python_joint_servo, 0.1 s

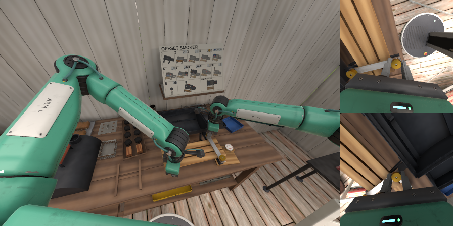R joints 90 40 -100 105 -93 80 167, 563 -169 161, 0 1 -100, 98 -19 0, 26. L joints 105 14 -115 128 -92 64 -166, 353 11 161, 0 0 -100, -99 12 0, 28. Torso joints 639. Base. Head 6 41. Camera 140 8 678, 75 8 -66, 10 -99 0
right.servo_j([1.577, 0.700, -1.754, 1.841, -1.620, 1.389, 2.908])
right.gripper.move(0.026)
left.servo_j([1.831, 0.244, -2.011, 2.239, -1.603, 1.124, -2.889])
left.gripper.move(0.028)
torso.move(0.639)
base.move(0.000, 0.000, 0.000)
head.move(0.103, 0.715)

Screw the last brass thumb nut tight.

right.servo_j([1.576, 0.702, -1.753, 1.840, -1.619, 1.389, 2.906])
right.gripper.move(0.041)
left.servo_j([1.832, 0.245, -2.010, 2.239, -1.600, 1.125, -2.891])
left.gripper.move(0.043)
head.move(0.102, 0.716)
